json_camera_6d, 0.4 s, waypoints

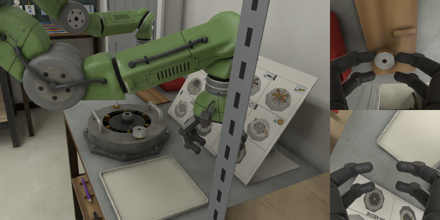R 99 95 636, -6 89 44, -91 -23 34, 34, tips 18 -25 131, 18 25 131, -18 25 130, -18 -25 131. L -95 -123 1227, -6 89 45, -92 12 -37, 30, tips 18 23 131, 18 -23 131, -18 -23 131, -18 23 131. Base. Camera 472, 6 -89 -44
{"right": {"position": [0.099, 0.095, 0.636], "rotation": [-0.408, 0.384, -0.829, -0.911, -0.233, 0.340], "gripper": 0.034, "thumb": [0.018, -0.025, 0.131], "index": [0.018, 0.025, 0.131], "middle": [-0.018, 0.025, 0.130], "ring": [-0.018, -0.025, 0.131]}, "left": {"position": [-0.095, -0.123, 1.227], "rotation": [0.382, 0.433, -0.817, -0.923, 0.124, -0.365], "gripper": 0.030, "thumb": [0.018, 0.023, 0.131], "index": [0.018, -0.023, 0.131], "middle": [-0.018, -0.023, 0.131], "ring": [-0.018, 0.023, 0.131]}, "base": [0.000, 0.000, 0.000]}

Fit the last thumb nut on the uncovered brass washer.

{"right": {"position": [0.099, 0.095, 0.636], "rotation": [-0.408, 0.384, -0.828, -0.911, -0.234, 0.340], "gripper": 0.034, "thumb": [0.018, -0.025, 0.131], "index": [0.018, 0.025, 0.131], "middle": [-0.018, 0.025, 0.130], "ring": [-0.018, -0.025, 0.131]}, "left": {"position": [-0.096, -0.104, 1.236], "rotation": [0.373, 0.434, -0.820, -0.926, 0.119, -0.358], "gripper": 0.030, "thumb": [0.018, 0.024, 0.131], "index": [0.018, -0.023, 0.131], "middle": [-0.018, -0.023, 0.131], "ring": [-0.018, 0.024, 0.131]}, "base": [0.000, 0.000, 0.000]}
